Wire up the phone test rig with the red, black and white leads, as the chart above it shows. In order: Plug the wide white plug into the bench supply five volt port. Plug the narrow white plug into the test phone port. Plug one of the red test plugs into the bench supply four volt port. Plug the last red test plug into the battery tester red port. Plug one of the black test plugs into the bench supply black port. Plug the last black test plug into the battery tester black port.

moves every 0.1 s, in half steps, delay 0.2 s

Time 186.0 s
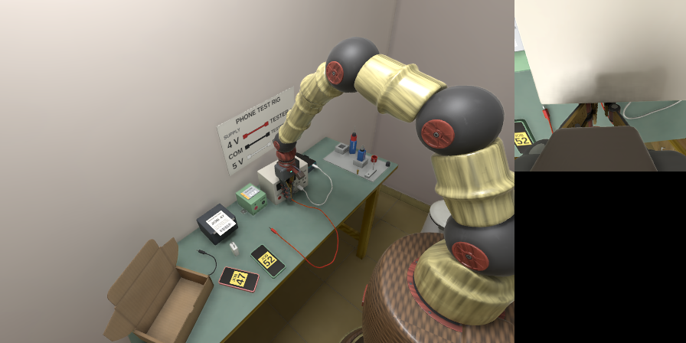C539 R504696450499600503581499559010e544548391

hold
R502492496
R505484492
R509472485
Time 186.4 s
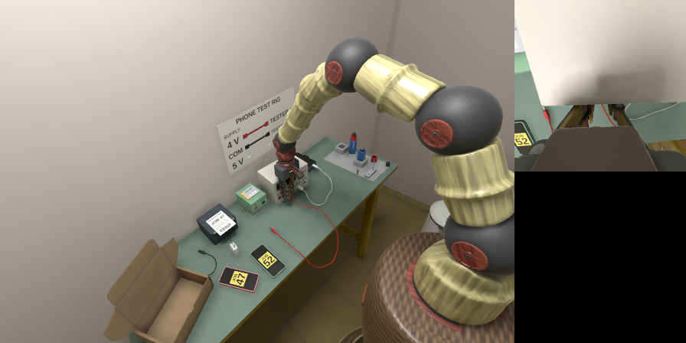C539 R504696451499600503581499559020e544548391

R512462475
R509458465
R490470449
R469488432
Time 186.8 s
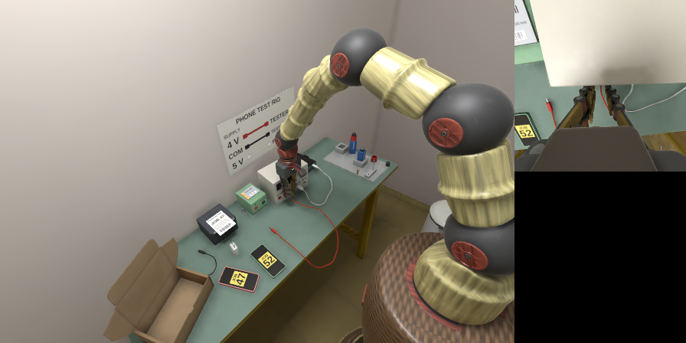C539 R506690447499600503581499559020e545543388

R453500413
R446500404500498500500
R448500400
R450500404
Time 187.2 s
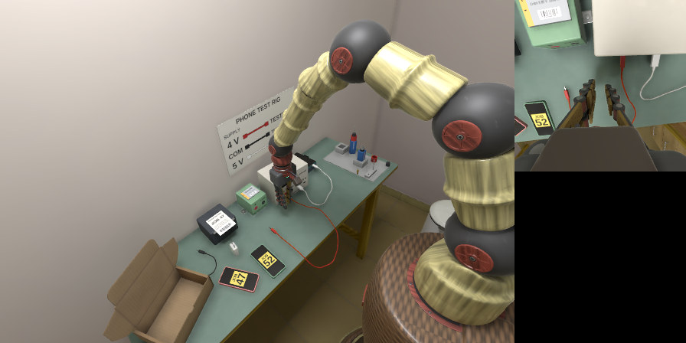C539 R498688431499600503580499559020e543538380

R460506421
R472516444498498502500
R488530471
R497538490
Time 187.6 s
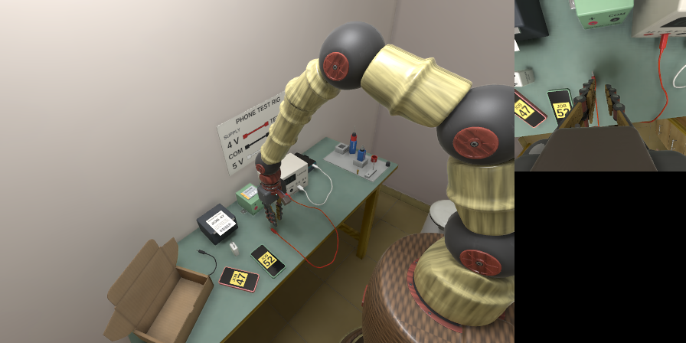C539 R488690413499600504580499560020e537536370

R500532500
R502518500
R502504500
hold
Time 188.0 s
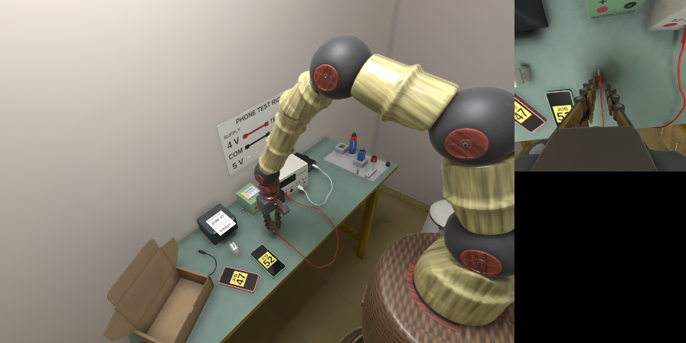C539 R487697410499600503579499561020e533541370

hold
R502498500
hold
R502500502
hold
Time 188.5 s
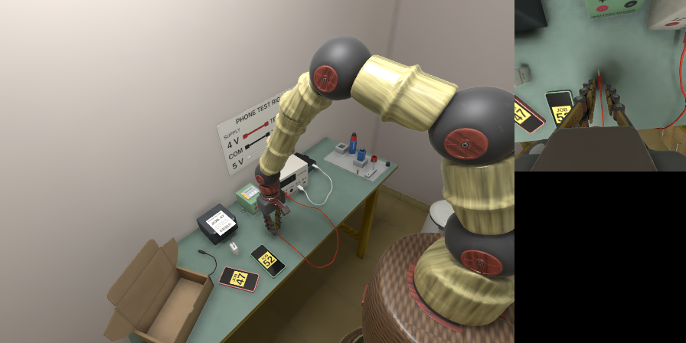C539 R487698410498600503579500561020e532541371

hold
hold
R504504498500496500500
R504512498500492500500
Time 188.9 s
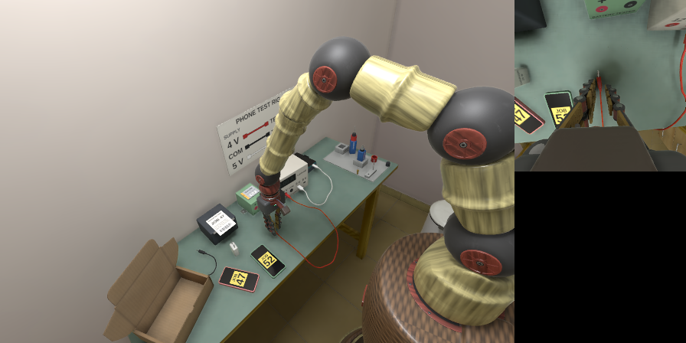C539 R487698411498600503579500561020e532542371

R504518498500492500500
R502518498500494500500
R502514498
R500508500500498500500
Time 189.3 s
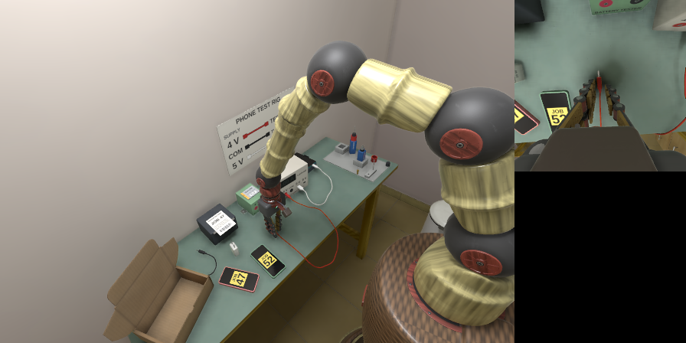C539 R487702410498600503576500564020e531544372

R502504500
hold
R502504500500500500480
hold
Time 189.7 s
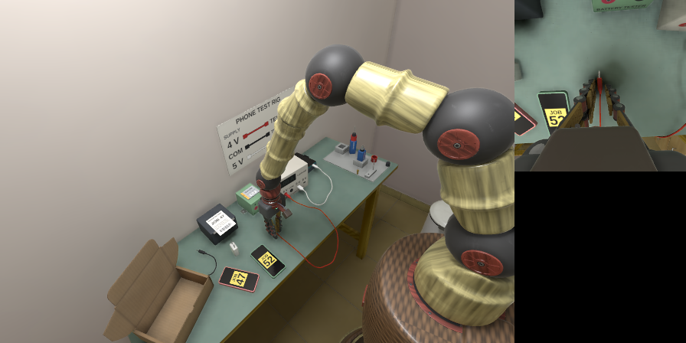C539 R487703410498600502576500566020e530545373

hold
hold
hold
hold
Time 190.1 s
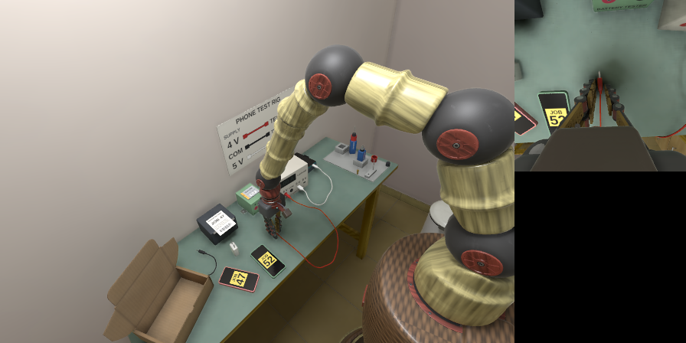C539 R487703410499600501576500566018e530545373

hold
hold
hold
hold
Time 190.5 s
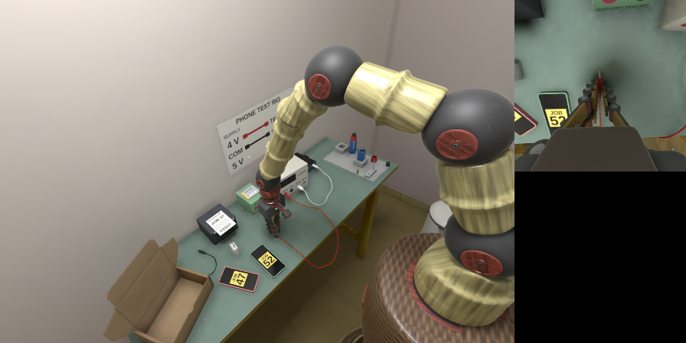C539 R487703410498600502576500565009e530545373

hold
hold
R504486500
R504470500
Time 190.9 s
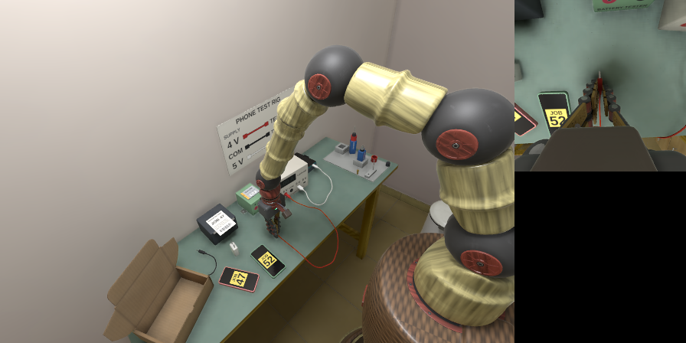C539 R487703410498600502576500565008e530545373

R502460502
R500464504
R490478523
R478490546500498500500
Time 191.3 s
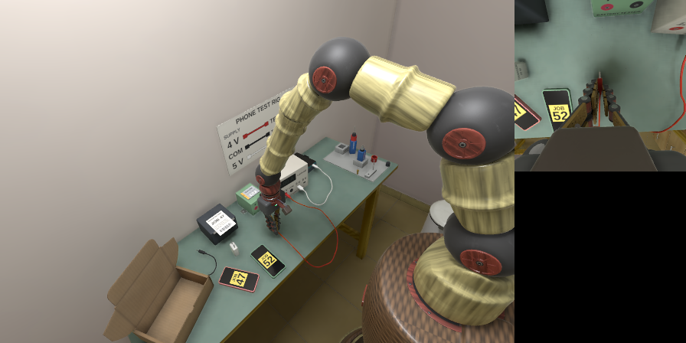C539 R487698410498600502576500566008e532542371

R467496569500496500500
R462496577500494500500
R471496559502496502500
R482496531
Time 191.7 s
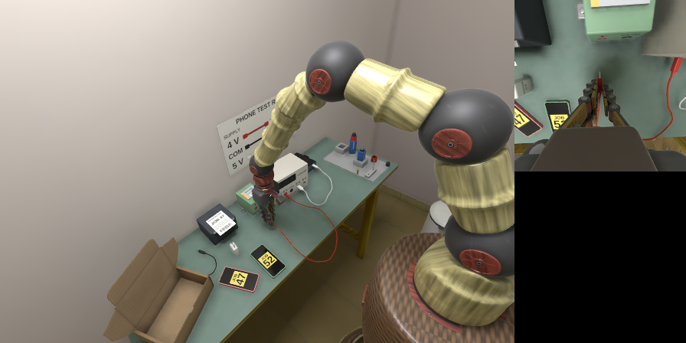C539 R481696422499600502574500567008e531544375

R489494513
R494494504
hold
R500498500
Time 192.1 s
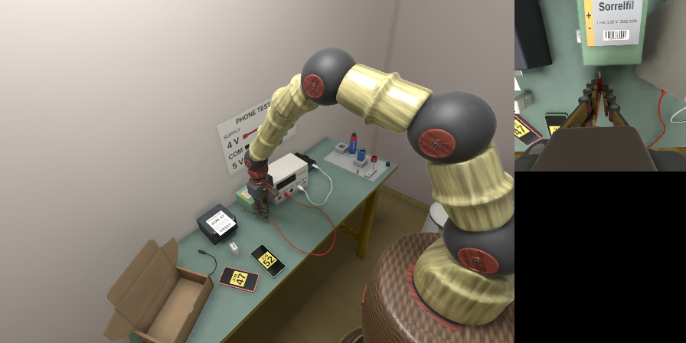C539 R478696429498600502573500568008e529548379

hold
hold
hold
hold
R502496496
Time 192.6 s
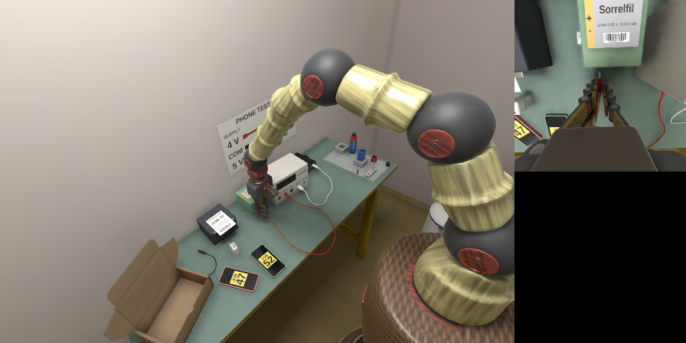C539 R477696429498600503573500568008e529548379

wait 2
R500496498
hold
R502496498
R500496500
R496498504498498500500
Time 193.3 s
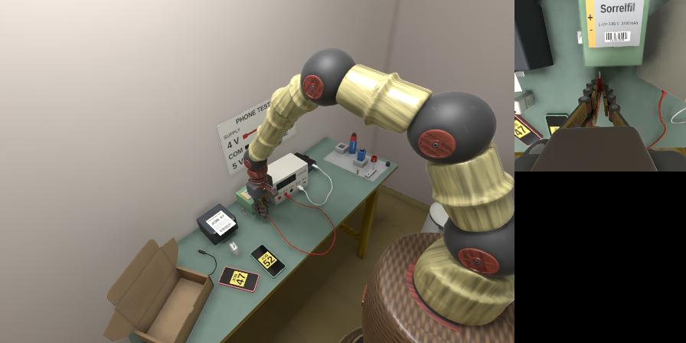C539 R477696429498600503573500568008e529548379

R493498509
R493498509
R494496506
R496496504
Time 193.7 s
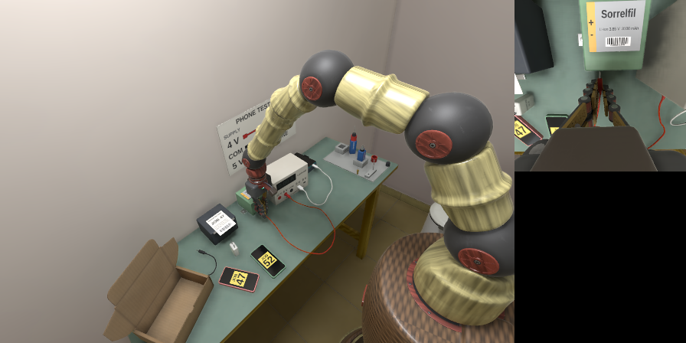C539 R476696430498600502573500569008e529549380

R496496504
R494496504502500500500
R494496504
R492494507
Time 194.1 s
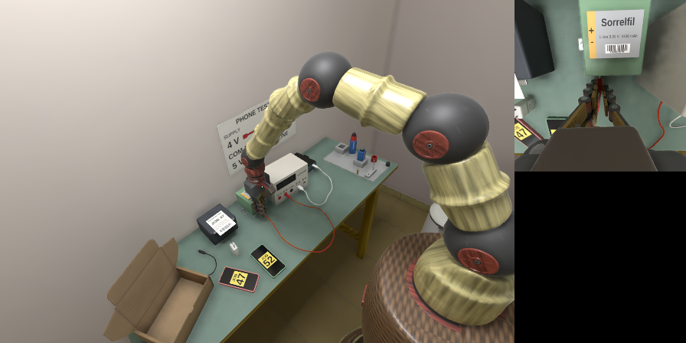C539 R475696431498600502573500569008e528550381

R489494513502500502500
R485494515
R481492520504500504500
R478492524504500506500
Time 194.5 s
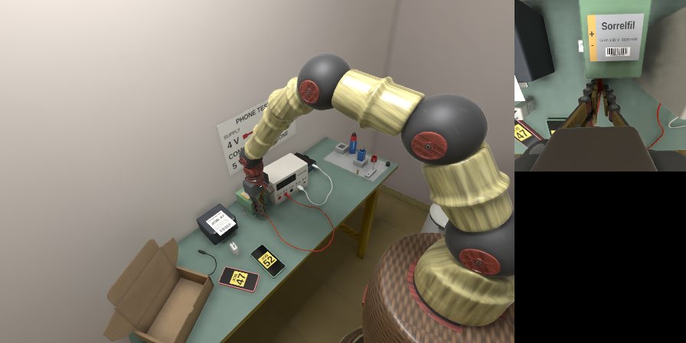C539 R474696432499600502573500569008e527551381

R478492524
R476492526
R474492528507500508500
hold
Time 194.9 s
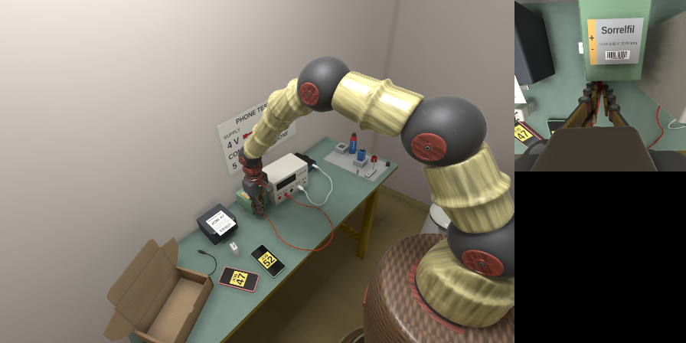C539 R473696433500600501573500568008e526552382

R480492522506500506500
R487494515504500504500
R493494509
R496496506502500504500
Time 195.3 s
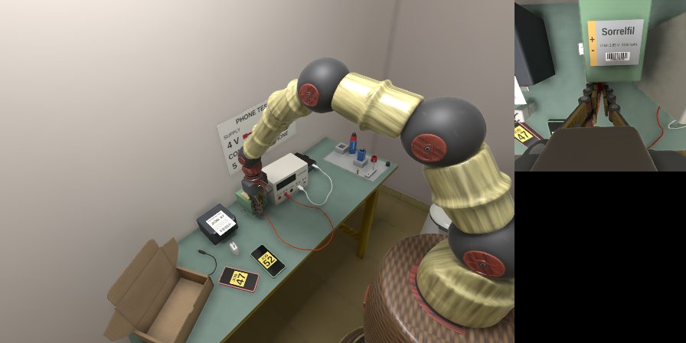C539 R473696433500600501573499568008e526553383

R496496504
hold
R496496504
hold
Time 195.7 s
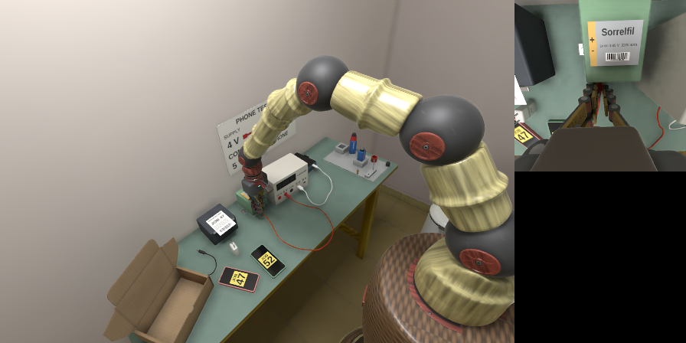C539 R473696433499600502573500568008e526552382

hold
R500496502
R500496500
R493494509502500504500
R483492517504500504500
R478490526506500506500
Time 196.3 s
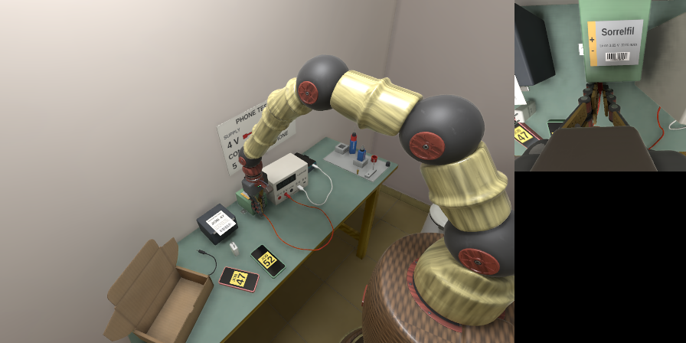C539 R473696433499600502573500568008e527551382

R472488532
R469488537509500507500
R465486539509500509500
hold
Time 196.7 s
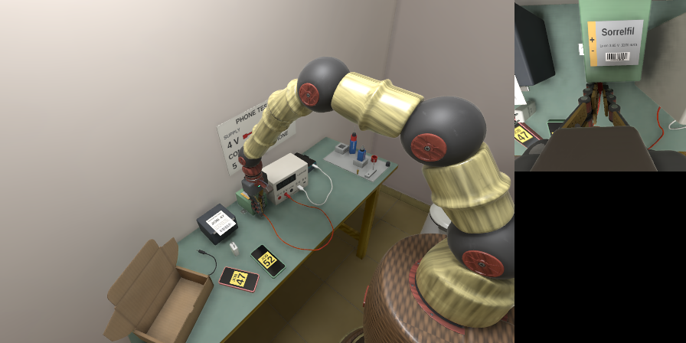C539 R473696433499600501573500568008e526553383

R470488532
R480490522509500507500
R489494511506500506500
R494494506504500504500
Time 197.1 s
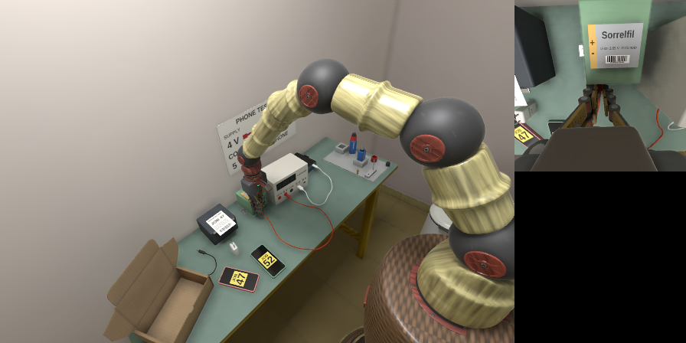C539 R472696434499600501573500568008e526554383

R496496504502500504500
R498496504
hold
hold
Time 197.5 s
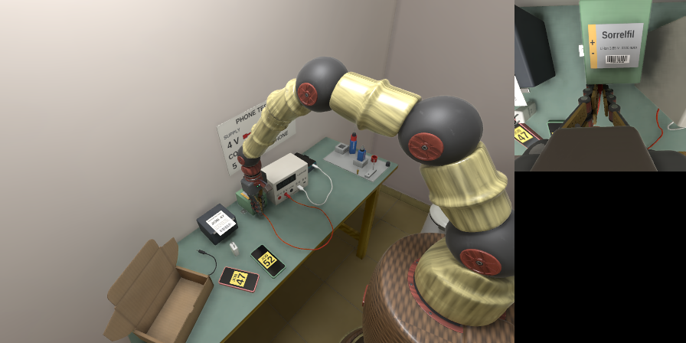C539 R472696434499600501573500569008e526553383

R498496502502502502512
R500496500
hold
R500494500
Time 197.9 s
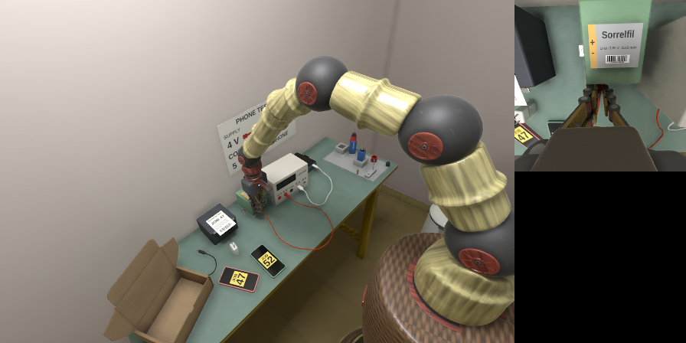C539 R472696434499600501573500569008e526552382

R506486496
R509472491
R515454485
R517440481
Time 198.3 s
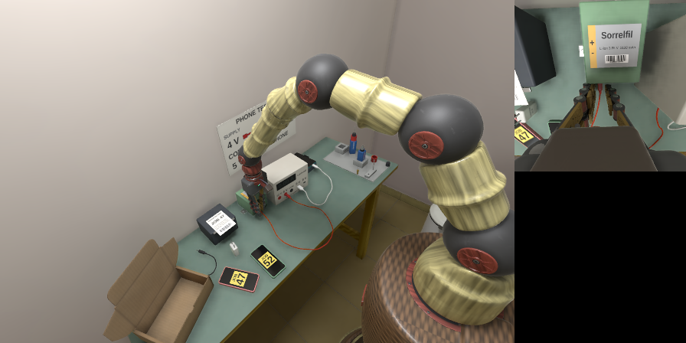C539 R473694434498600502573500568020e527551382

R509432485
R497434488500498498500
R476458482500494498500
R453484470498490500500
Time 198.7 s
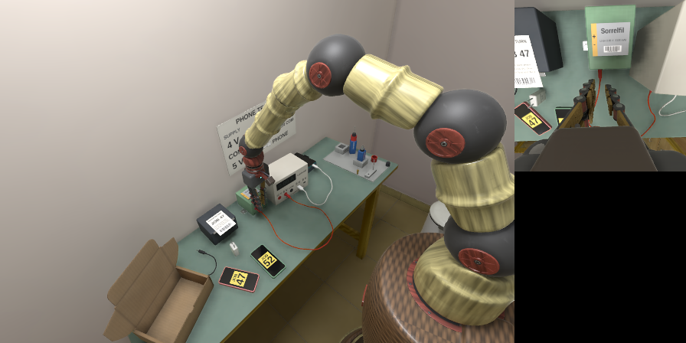C539 R475682430498600502573500568020e532542377

R430498453498486500500
R413498441500482500500
R409496435500482500500
R409496435500482500500
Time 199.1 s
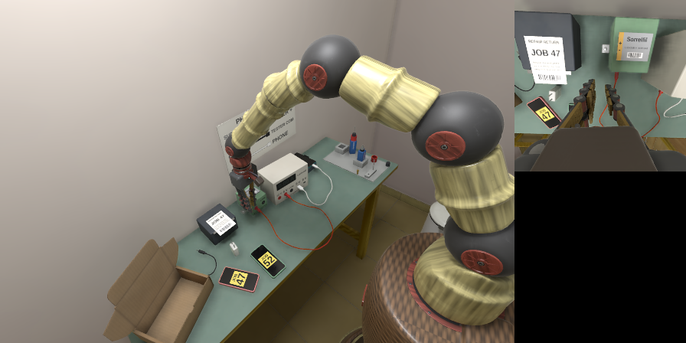C539 R463679423498600502567500574020e528541373

R409498437500480500500
R407498439500480502500
R407496439500482502500
R411498439500482502500
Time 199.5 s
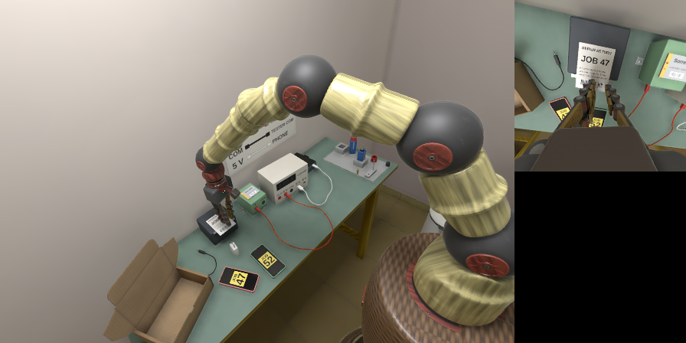C539 R442679409499600502555499583020e517546366

R417498444498482502500
R430506451498486502500
R453526470500490502500
R479550484500494502500
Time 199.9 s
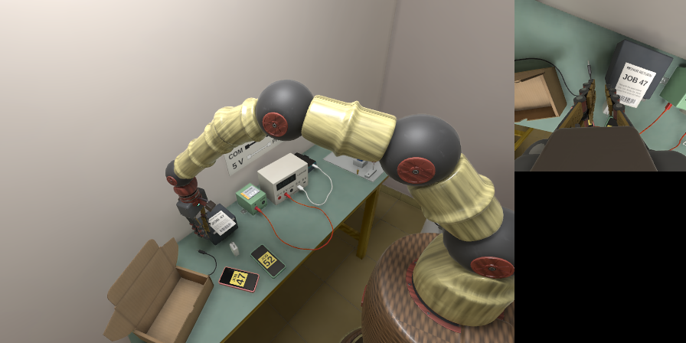C539 R423679396499600502544499590020e507553359

R496568496
R502572502
R504554502
R502528500
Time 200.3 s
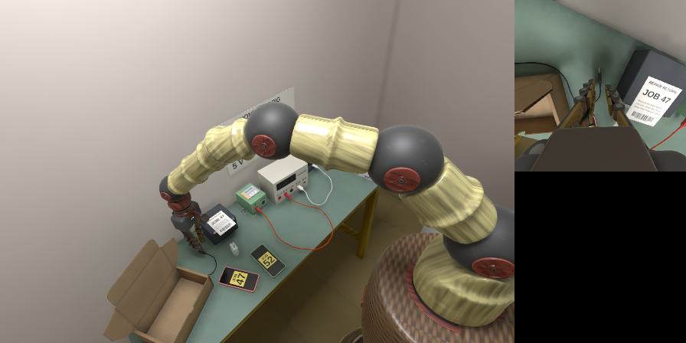C539 R417691392499600502541499591020e500562358

R502508500
hold
hold
hold
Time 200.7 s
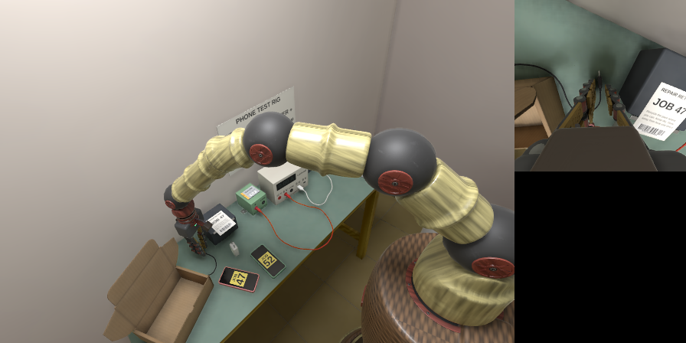C539 R417698392498600502541499591020e498567359

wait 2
R504496502
hold
R504496502
hold
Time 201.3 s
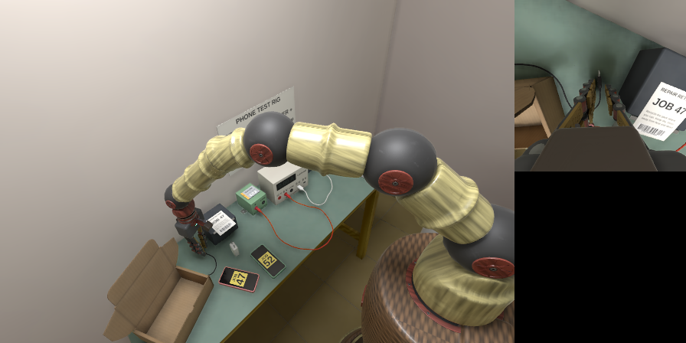C539 R417698393498600502541499591020e498567359

hold
R502504500
R502514498
R504520498
R504520498500500502500
